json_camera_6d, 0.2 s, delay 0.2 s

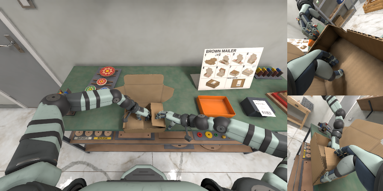R 107 155 625, -46 55 70, -70 -71 9, 78, tips 12 -5 105, 18 84 106, 3 86 105, -10 85 102. L -4 152 716, 0 63 78, -100 0 -1, 23, tips 14 -24 103, 18 -57 104, 4 -61 104, -11 -64 103. Base. Head 0 52. Camera 1472, 0 -61 -79
{"right": {"position": [0.107, 0.155, 0.625], "rotation": [-0.541, 0.451, -0.709, -0.703, -0.706, 0.087], "gripper": 0.078, "thumb": [0.012, -0.005, 0.105], "index": [0.018, 0.084, 0.106], "middle": [0.003, 0.086, 0.105], "ring": [-0.010, 0.085, 0.102]}, "left": {"position": [-0.004, 0.152, 0.716], "rotation": [0.005, 0.780, -0.625, -1.000, 0.001, -0.007], "gripper": 0.023, "thumb": [0.014, -0.024, 0.103], "index": [0.018, -0.057, 0.104], "middle": [0.004, -0.061, 0.104], "ring": [-0.011, -0.064, 0.103]}, "base": [0.000, 0.000, 0.000], "head": [0.001, 0.909]}

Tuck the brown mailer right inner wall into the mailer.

{"right": {"position": [0.111, 0.149, 0.637], "rotation": [-0.408, 0.582, -0.703, -0.801, -0.598, -0.031], "gripper": 0.075, "thumb": [0.012, -0.005, 0.105], "index": [0.018, 0.084, 0.106], "middle": [0.003, 0.080, 0.106], "ring": [-0.010, 0.085, 0.102]}, "left": {"position": [-0.011, 0.163, 0.728], "rotation": [0.008, 0.777, -0.629, -0.999, -0.013, -0.029], "gripper": 0.034, "thumb": [0.013, -0.016, 0.105], "index": [0.018, -0.063, 0.106], "middle": [0.004, -0.063, 0.105], "ring": [-0.011, -0.064, 0.102]}, "base": [0.000, 0.000, 0.000], "head": [0.002, 0.907]}
